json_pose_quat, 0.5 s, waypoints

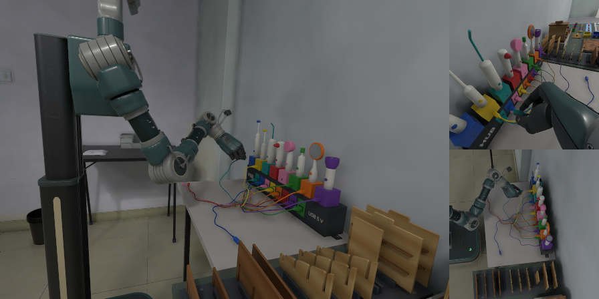R 561 28 163, 62 24 -74, 25 -96 -11, 2, tips 17 33 124, 16 55 126, 6 44 66, -10 41 60, -21 41 54. Base. Camera 153 -820 355, 35 92 -17, 94 -34 6
{"arm": {"position": [0.561, 0.028, 0.163], "rotation": [0.094, -0.928, -0.099, -0.345], "gripper": 0.002, "thumb": [0.017, 0.033, 0.124], "index": [0.016, 0.055, 0.126], "middle": [0.006, 0.044, 0.066], "ring": [-0.010, 0.041, 0.060], "little": [-0.021, 0.041, 0.054]}, "base": [0.000, 0.000, 0.000]}

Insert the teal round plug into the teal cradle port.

{"arm": {"position": [0.613, -0.007, 0.124], "rotation": [0.057, -0.935, 0.043, -0.347], "gripper": 0.000, "thumb": [0.018, 0.040, 0.122], "index": [0.017, 0.049, 0.123], "ring": [-0.010, 0.042, 0.059]}}
